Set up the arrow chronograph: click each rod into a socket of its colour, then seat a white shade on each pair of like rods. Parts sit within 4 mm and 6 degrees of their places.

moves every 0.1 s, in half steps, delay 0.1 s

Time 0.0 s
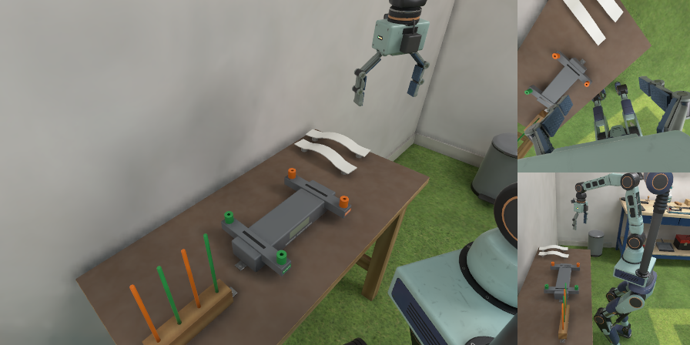C538 R576587437500600501597500526138e590491354

hold
B502499505
B507497518
B514494535
B520492551
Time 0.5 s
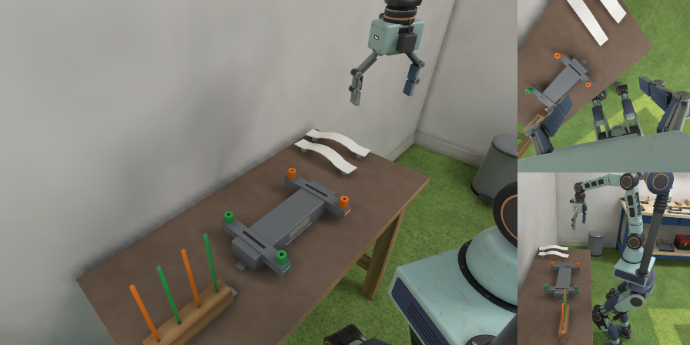C538 R572587438500600501596500529138e590491355

B523491561
B525491567
B525491565
B523491559
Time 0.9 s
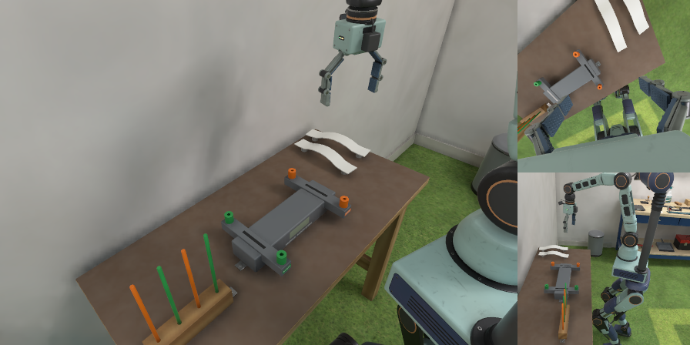C538 R551587442500600501589500546138e585491363

B518493546
B512495531
B505498514
hold
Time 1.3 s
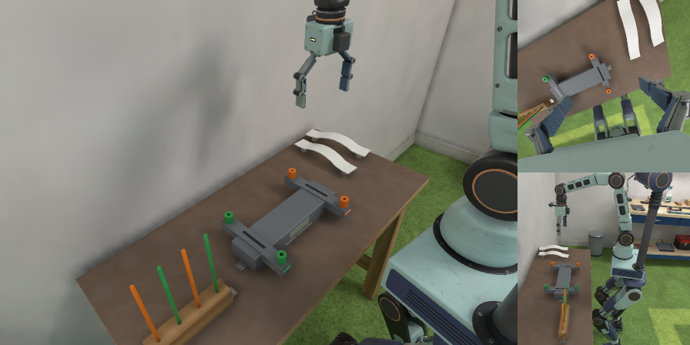C538 R537587443500600501582500557138e580491369

hold
hold
hold
hold
R481504474500498500460
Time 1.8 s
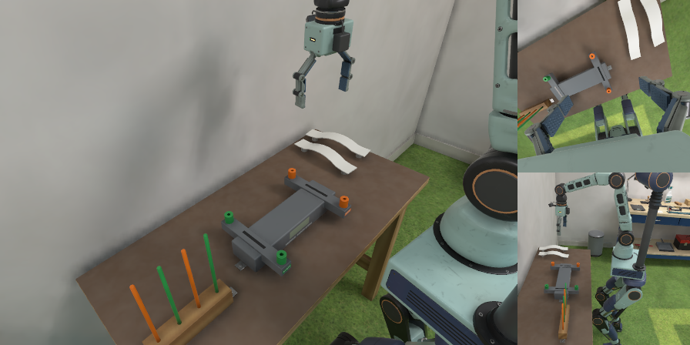C538 R537587443499600501582500557138e579491369

R459506448500498500460
R443508426500496500460
R437510417500496500460
R433510415500496500460
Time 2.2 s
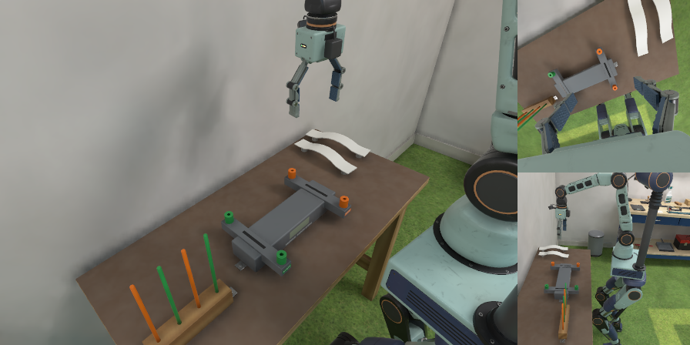C538 R530588433499600501581500558116e580490365

R432510414500496500460
R434510414499494498460
R434510414500494500460
R433512415498496501467
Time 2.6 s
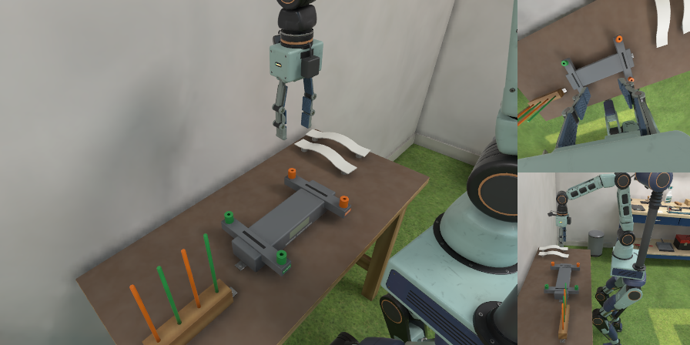C538 R515590414500600501579499561058e578490361

R432512414498496501500
R433510415498496501500
R434510414498496501500
R434510414498494501500
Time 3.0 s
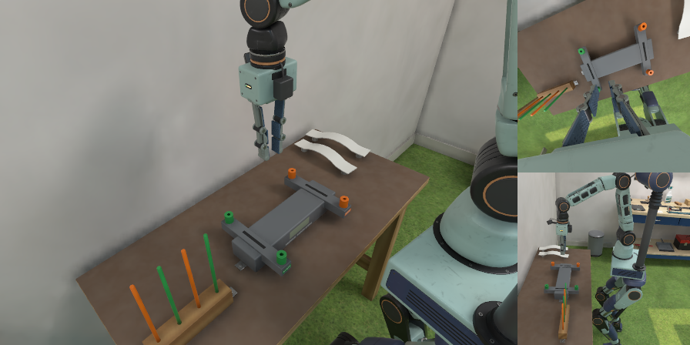C538 R500593396500600501577499564026e574491359

R432512414
R433512415500496500500
R433510415500494500500
R433510415
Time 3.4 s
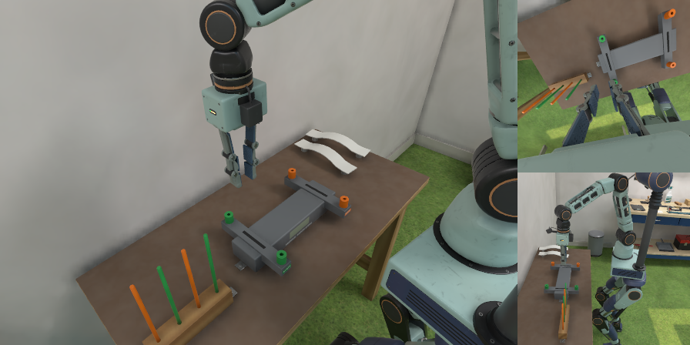C538 R486595377501600501575499566026e565493359

R437510417498496501500
R449508434498496501500
R462506451
R477504472500498503500
